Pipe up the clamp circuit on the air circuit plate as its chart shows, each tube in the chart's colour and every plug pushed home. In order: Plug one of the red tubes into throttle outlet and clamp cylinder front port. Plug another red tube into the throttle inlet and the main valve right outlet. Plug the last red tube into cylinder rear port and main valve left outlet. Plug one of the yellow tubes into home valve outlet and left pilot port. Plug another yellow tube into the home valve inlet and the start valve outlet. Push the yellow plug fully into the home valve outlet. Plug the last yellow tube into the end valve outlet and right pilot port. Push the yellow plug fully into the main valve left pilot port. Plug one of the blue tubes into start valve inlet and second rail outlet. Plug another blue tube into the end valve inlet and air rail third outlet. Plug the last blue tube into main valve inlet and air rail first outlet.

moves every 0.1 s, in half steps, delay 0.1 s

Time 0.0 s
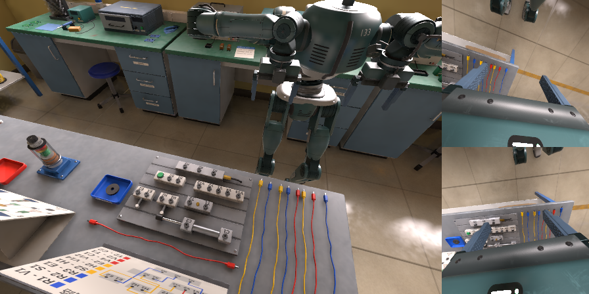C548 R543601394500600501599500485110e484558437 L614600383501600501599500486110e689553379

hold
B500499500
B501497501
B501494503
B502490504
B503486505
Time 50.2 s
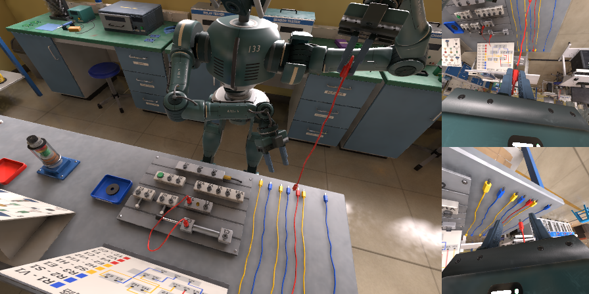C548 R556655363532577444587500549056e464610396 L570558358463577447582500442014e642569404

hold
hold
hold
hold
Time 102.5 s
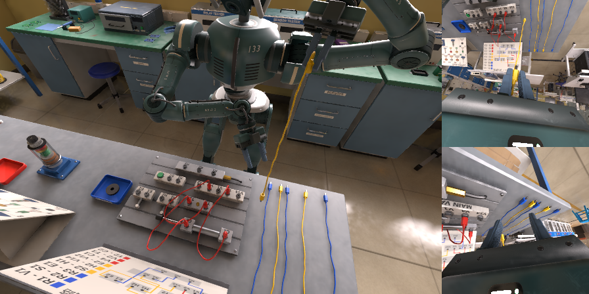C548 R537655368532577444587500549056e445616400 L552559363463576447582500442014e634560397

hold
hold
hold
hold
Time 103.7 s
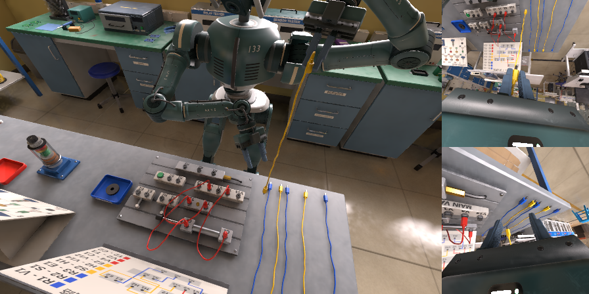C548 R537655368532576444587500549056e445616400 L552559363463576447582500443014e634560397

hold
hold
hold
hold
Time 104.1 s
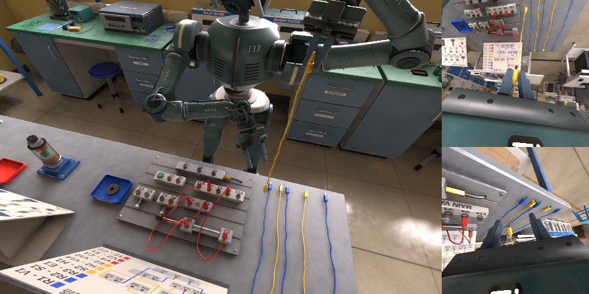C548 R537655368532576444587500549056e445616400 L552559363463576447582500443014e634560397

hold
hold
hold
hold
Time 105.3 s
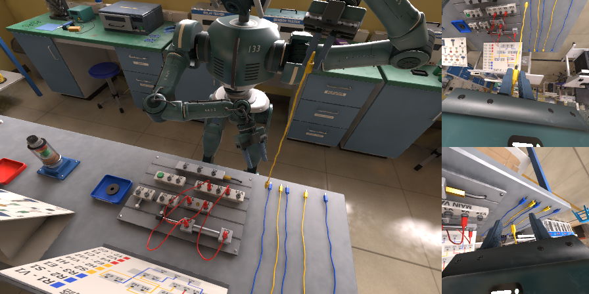C548 R537655368532576444587500549056e445616400 L552559363463576447582500443014e634560397

hold
hold
hold
hold
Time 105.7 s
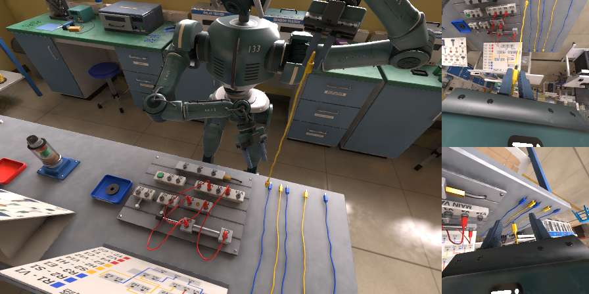C548 R537655368532576444587500549056e445616400 L552559363463576447582500443014e634560397

hold
hold
hold
hold
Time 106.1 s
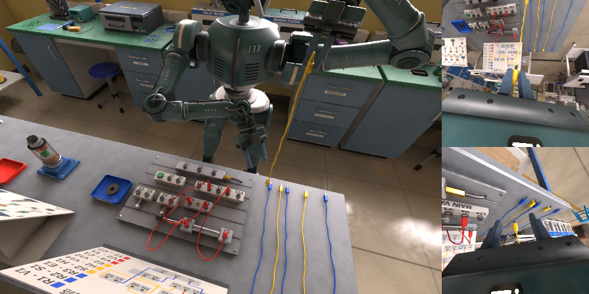C548 R537655368532576444587500549056e445616400 L552559363463576447582500443014e634560397

hold
hold
hold
hold
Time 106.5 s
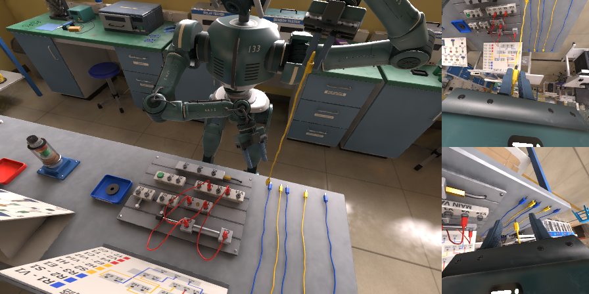C548 R537655368532576444587500549056e445616400 L552559363463576447582500443014e634560397

hold
hold
hold
hold
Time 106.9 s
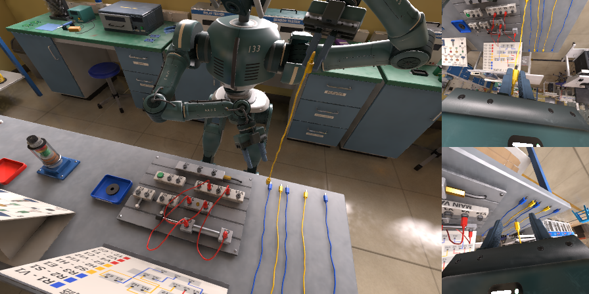C548 R537655368532576444587500549056e445616400 L552559363463576447582500443014e634560397

hold
hold
hold
hold
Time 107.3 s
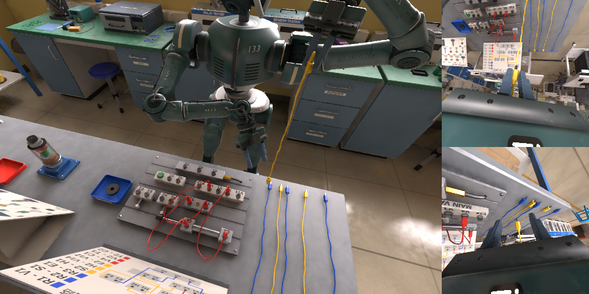C548 R537655368532576444587500549056e445616400 L552559363463576447582500443014e634560397

hold
hold
hold
hold
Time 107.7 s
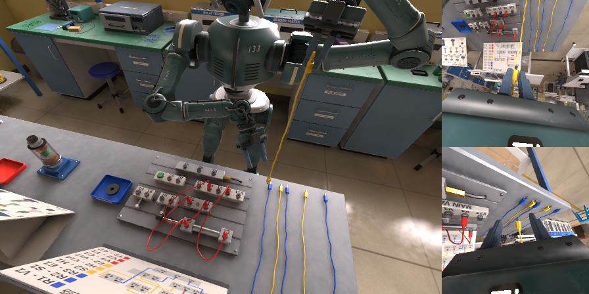C548 R537655368532576444587500549056e445616400 L552559363463576447582500443014e634560397

hold
hold
hold
hold
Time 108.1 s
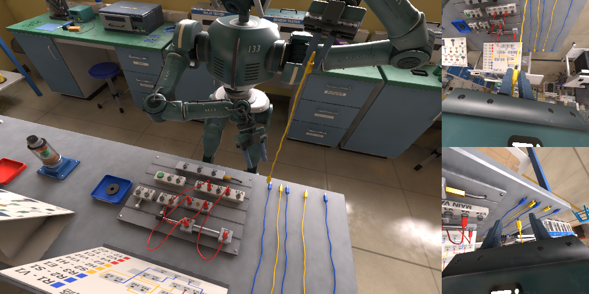C548 R537655368532576444587500549056e445616400 L552559363463576447582500443014e634560397

hold
R506504491500500500478
R514506478
R522510462
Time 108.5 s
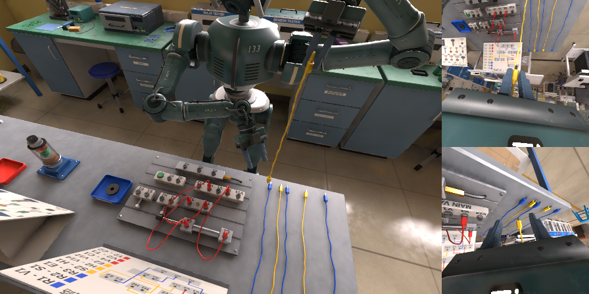C548 R537656367532576444587500549053e445616400 L552559363463576447582500443014e634560397

R529514450499500498486
R529512448e530496491
R526506454e530492491
R519502467e523494494
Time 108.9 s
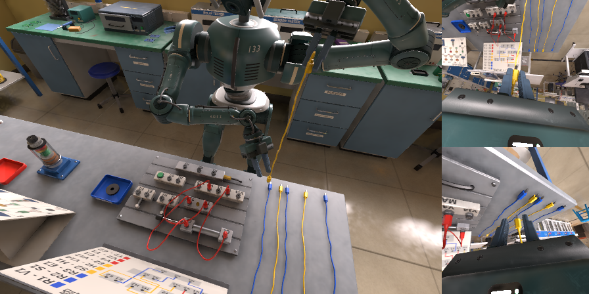C548 R543658357532576444587499549030e452616399 L552559363463576447582500443014e634560397

R511500480
R505500489
hold
hold
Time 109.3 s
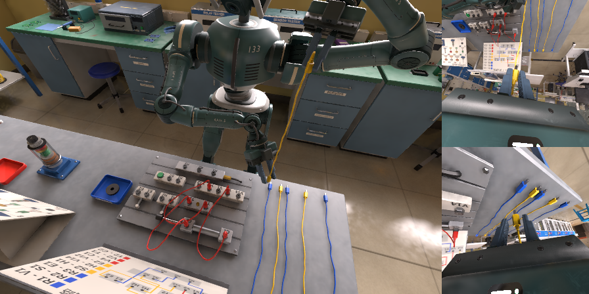C548 R546659352532576444587499549030e455615398 L552559363463576447582500443014e634560397

R501500502500500500470
hold
hold
hold
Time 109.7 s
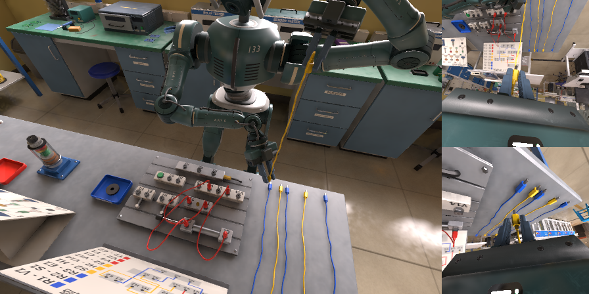C548 R546659352532576444587499549016e455615398 L552559363463576447582500443014e634560397

hold
hold
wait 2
R489490508500504500500 L494512499
R474476518500508500500 L489530498500496500500
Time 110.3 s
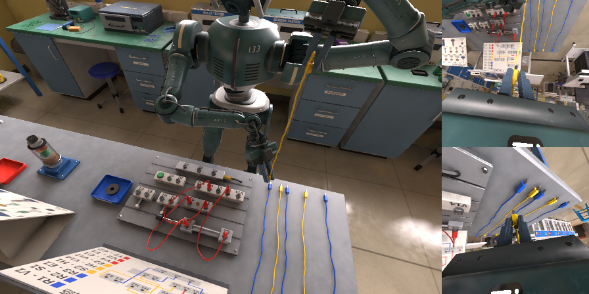C548 R546659353532576444587499549013e455615398 L552559363463576447582500443014e634560397

R456458528500514500500 L481552494500492500500
R441446537500520500500 L474570494500492500500
R429444538500524500500e453478504 L471580494500492500500e496508491
R420450532501524502500e450476506 L469584495500490500500e494506487
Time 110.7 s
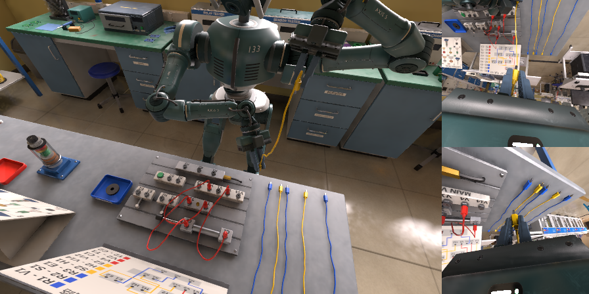C548 R535649360526576440592499538013e448613398 L547572362466577445585500447014e634563396

R407468514501524502500e442486514 L469584495502490499500e486506480
R396486495500526500500e431494524 L468586493504490499500e479506473
R389496485500526500500e427494532 L468586493506490498500
R386498480501526502500e426494538 L468588493510490497500
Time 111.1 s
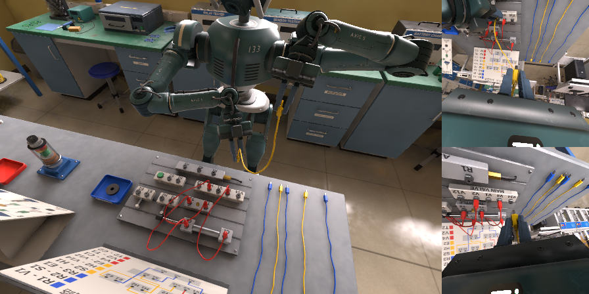C548 R514642362514576436598499520013e435610402 L540591360471578444589500454014e631564392

R386500480501526502500e427494542 L468588493510490497500
R386502480500526500500e432492546 L468586493509488496500
R387500479500526500500 L469584495506490498500
R386500480501526502500 L469584495503490500500
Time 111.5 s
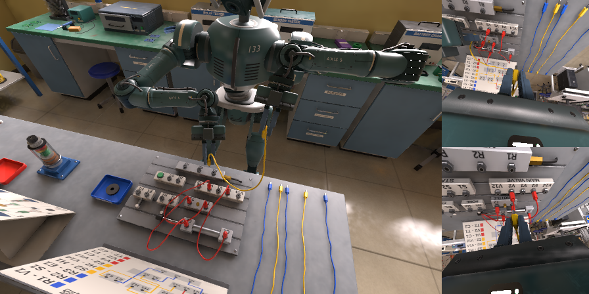C548 R489642357501576435600499500013e418608411 L533611359478582448592501462014e622565382

R388502481501524502500 L471584494497490500500
R390502480500524500500 L471582494493490500500
R396508478500524500500e460488543 L471580494490490503500
R410516470500520500500 L474574494488490504500e445534468
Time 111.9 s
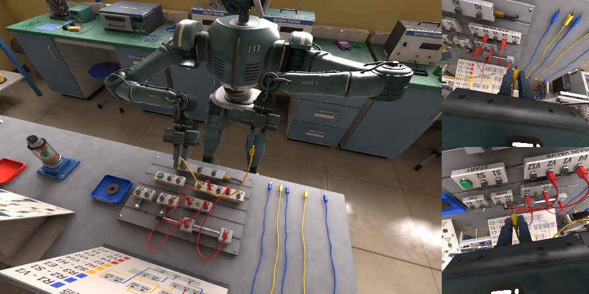C548 R464643353488576437598500482013e406607423 L526630358482581444595500469014e611572373

R436534455500512500500 L479556495490492503500
R459550446500506500500 L486536498494496502500
R476554449 L494518499
R489548456 L500504500498500501500
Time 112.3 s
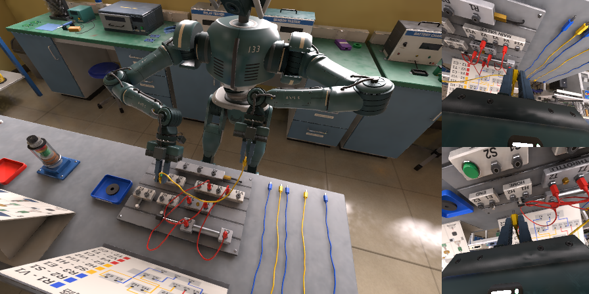C548 R451651343483577438596500473013e404608426 L522641357483577438596500474014e601578367

R495536469
R499524481
R499510491
hold
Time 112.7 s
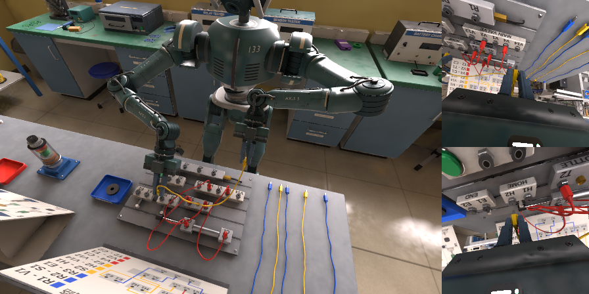C548 R449659337483577438596500474013e407612424 L522641357483576437596500474014e600579367

hold
R500500500
hold
R500502500
R501506502
R501510502498500501500
R501514502
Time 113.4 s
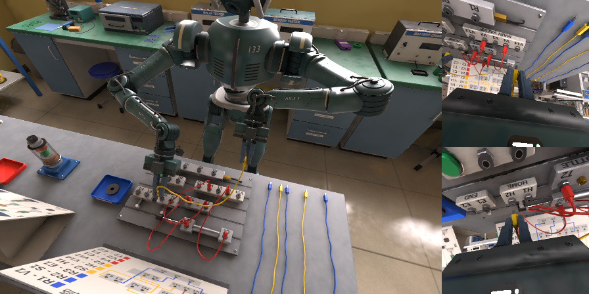C548 R449659337483577438596500474013e407612424 L522641357483576437596500474014e601579367

R503516500
R503514500
R500510500
R500508500
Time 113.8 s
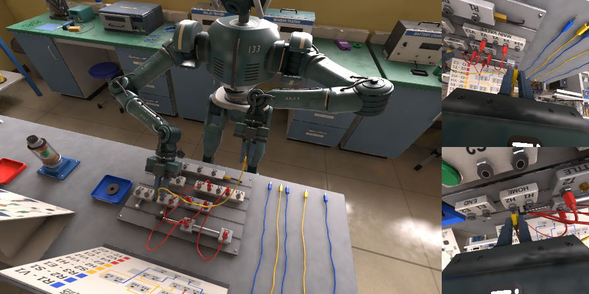C548 R450662337483576437596500474013e407614425 L522641357483576437596500474014e601579367

hold
hold
hold
R500508500
R500514500
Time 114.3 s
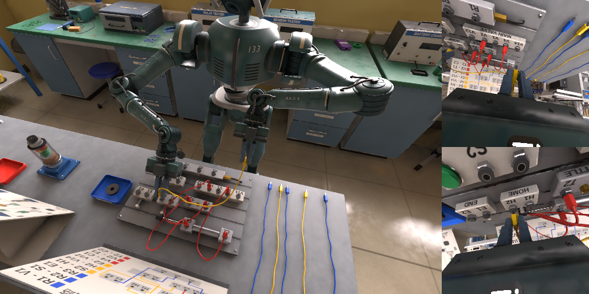C548 R450663337483576437596500474013e407614425 L522641357483576437596500474014e601579367

R500520500e501504502
R500524500e503502498
R500526500
R500526500502500499500
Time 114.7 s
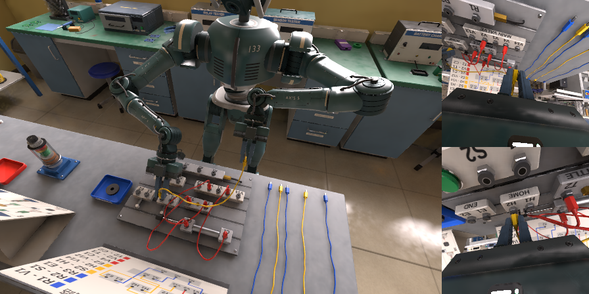C548 R450664337482575436596500473013e407614425 L522641358483576437596500474014e600579367

R500514500
R500508500
R500504500
R500500497
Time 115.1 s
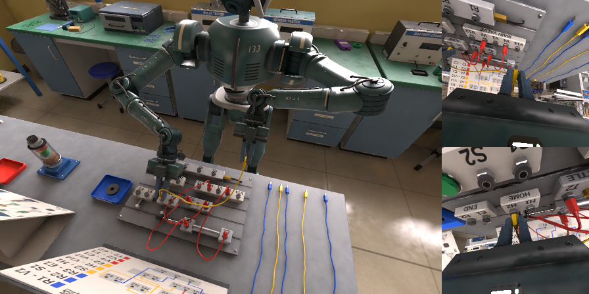C548 R450665337483575437596500473013e407614425 L522641357483576437596500474014e600579367

R500498497
hold
hold
R499498498500500500510
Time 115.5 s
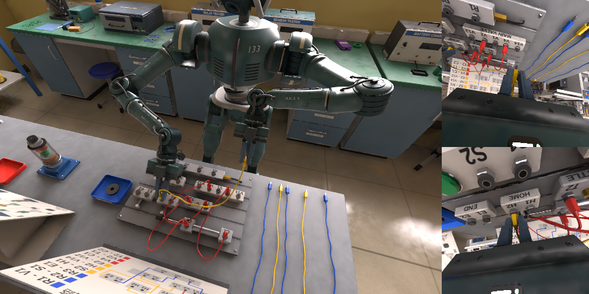C548 R450665337483576437596500473013e407614425 L522641357483576437596500474014e601579367

hold
hold
hold
R502496503 L498508494
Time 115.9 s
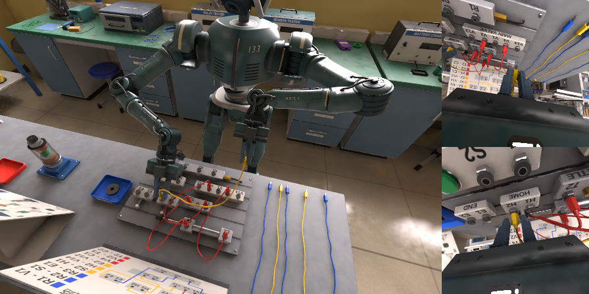C548 R449665337483576437596500473023e407614425 L522641357483576437596500474014e601579367

R504488512 L497520485
R506474523 L492538471
R509460533504500499500 L488556455
R511446544510500497500 L486562449e487532495
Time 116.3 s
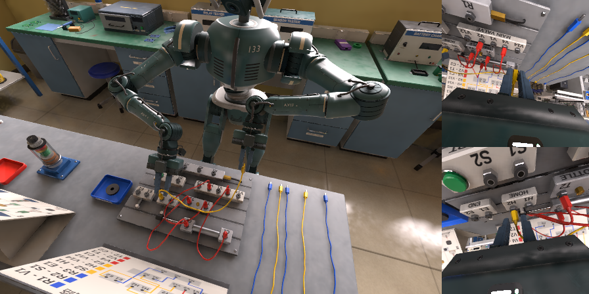C548 R451660341483576438596500474023e406613426 L521648352483576437597500474014e600582367

R515438556518500494500e483462504 L489558454e487524495
R517440566521500495517 L490542465
R521450578519500496500 L494528477
R525462590517500496500 L496516488
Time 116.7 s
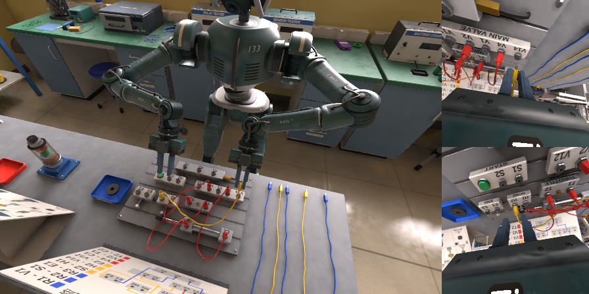C548 R454647354486584447596500474029e403606427 L519659343483576437596500474014e597588365

R526468599514500495500
R526474602515500497500e488484514 L500500500
R526476599518500497500e493482505
R523480584517500496500e497488502
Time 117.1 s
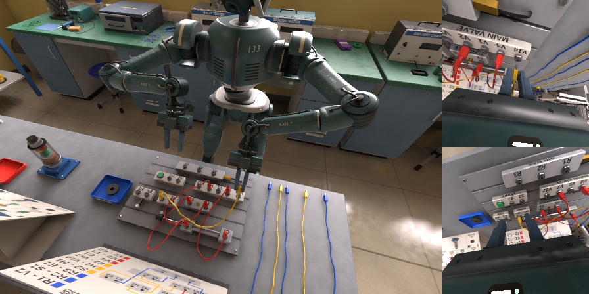C548 R460640376488589457597500474040e400603430 L518660342483576437596500473014e597589365

R517486559515500497500e496492498
R509492533510500497500
R505498514506502498500
hold
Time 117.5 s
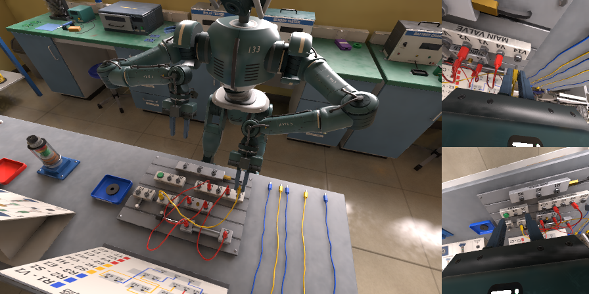C548 R463637387490593465597500474040e399601430 L518660342483576437596500474014e597589365

hold
L500504500
L500508500
L501512502
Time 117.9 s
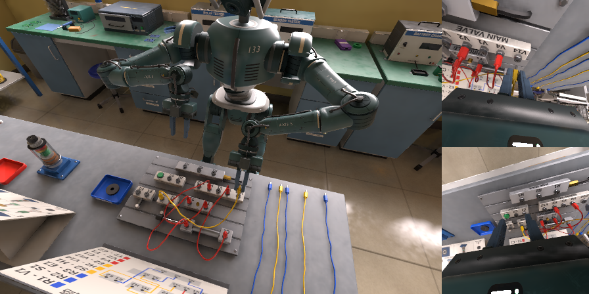C548 R463638387490593465596500473040e399601430 L518661342483576437596500474014e597589365

L501516502498500501500
L500516500
L500512500
L498508501
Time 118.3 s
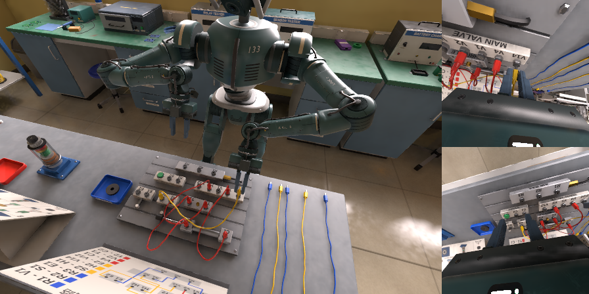C548 R463638387490593465596500473040e399601430 L518664343482575437596500473014e597592365

L500510500
hold
hold
hold
L500508500
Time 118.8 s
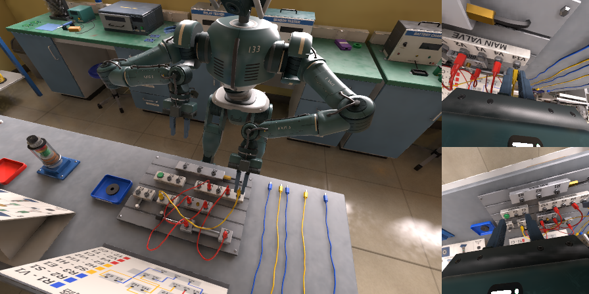C548 R463638387490593465596500473040e399601430 L518664343482575436596500474014e597592365

L500512500
L500518500
L500522500502500499500
L500526500e489506498
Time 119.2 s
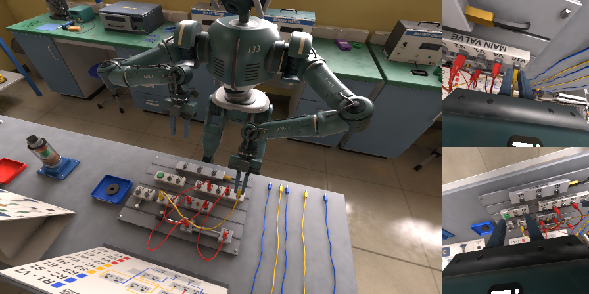C548 R463637387490593465596500473040e399601430 L518665343482575436596500474014e596593365

L500524500
L501514502
L500510500
L500504500
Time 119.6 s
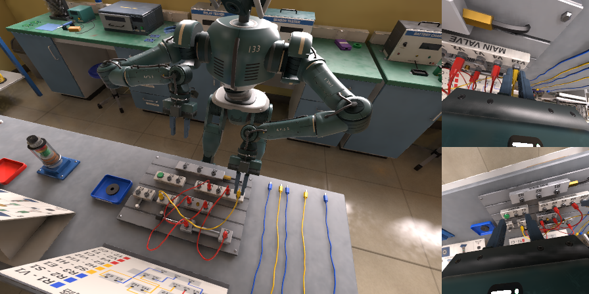C548 R463638387490593465596500473040e399601430 L518667343483574435597500474014e595593365

L500500500
L500498500
hold
hold
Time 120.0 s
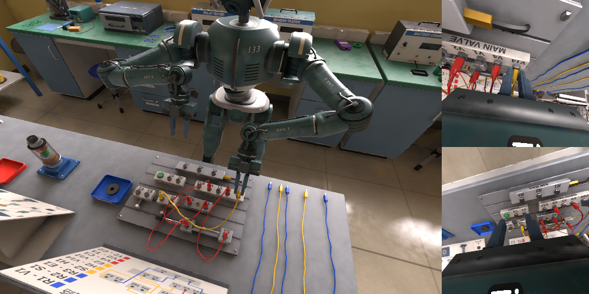C548 R463638387490593465596500473040e399601430 L518666343483576437596500474014e596593365

L500498500500500500510
hold
hold
hold
L501496504
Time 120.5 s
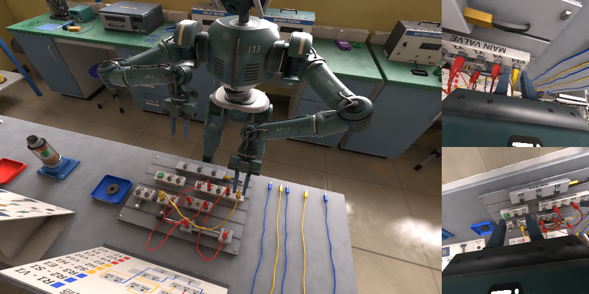C548 R463637387490593465596500473040e399601430 L518666343483576437596500474024e596593365

L503488510
L505474521502500499500
L509458533506500498500
Re498500501 L512442541512500496500e516458506
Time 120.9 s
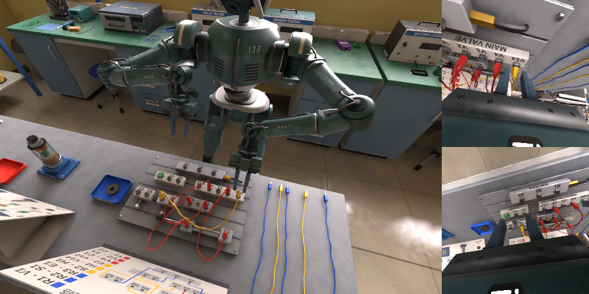C548 R463638387490593465596500473040e399601430 L519663345483576437596500474024e597591365

L518434543523500494500e519444509
L525440536530500491513
L538456522532500490500
L548470513534502489500
